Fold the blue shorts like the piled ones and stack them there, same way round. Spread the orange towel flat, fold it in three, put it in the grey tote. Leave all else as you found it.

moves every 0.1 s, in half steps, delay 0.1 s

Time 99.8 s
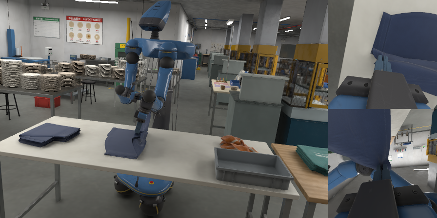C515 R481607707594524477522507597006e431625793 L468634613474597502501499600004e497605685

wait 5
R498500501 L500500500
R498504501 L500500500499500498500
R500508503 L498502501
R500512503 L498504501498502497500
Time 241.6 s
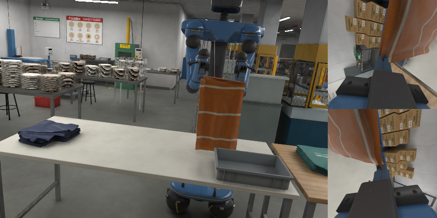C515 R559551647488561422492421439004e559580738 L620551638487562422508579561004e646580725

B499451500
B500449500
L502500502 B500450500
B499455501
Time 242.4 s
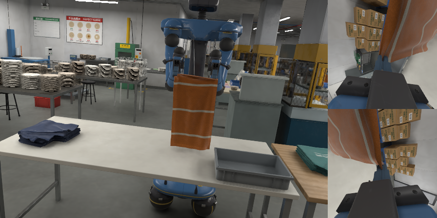C515 R519551654489561422492421439004e521580745 L580551645488562422509579561004e608580731

hold
hold
hold
hold
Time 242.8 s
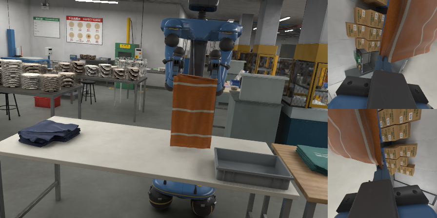C515 R520551654489561422492421439004e519580745 L581551645488562422508579561004e606580732

hold
hold
hold
hold
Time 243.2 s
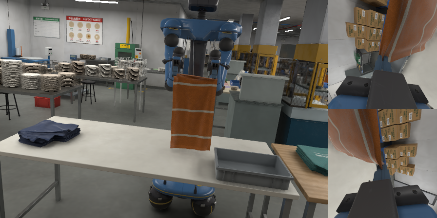C515 R519551654489561422492421439004e519580745 L580551645488562422509579561004e606580732

hold
R504498499 L504500499
hold
R496500503
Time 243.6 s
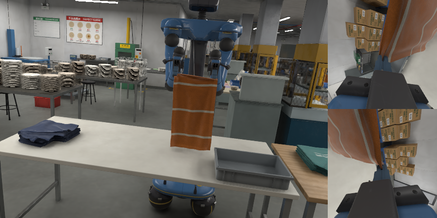C515 R520551653489561422492421439004e519580745 L580551645488562422508579561004e606580732

hold
hold
hold
hold
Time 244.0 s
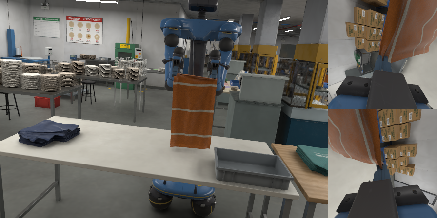C515 R519551654489561422492421439004e519580745 L580551645488562422509579561004e606580732

hold
hold
hold
hold
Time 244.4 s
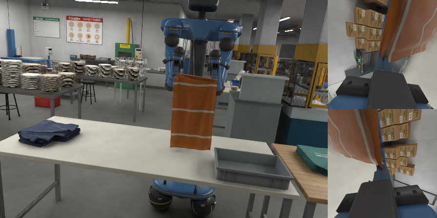C515 R520551654489561422492421439004e519580745 L580551645488562422508579561004e606580732

hold
hold
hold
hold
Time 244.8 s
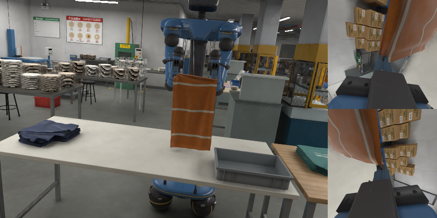C515 R520551654489561422492421439004e519580745 L580551645488562422508579561004e606580732

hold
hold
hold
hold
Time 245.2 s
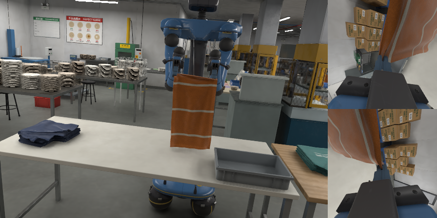C515 R520551654489561422492421439004e519580745 L580551645488562422508579561004e606580732

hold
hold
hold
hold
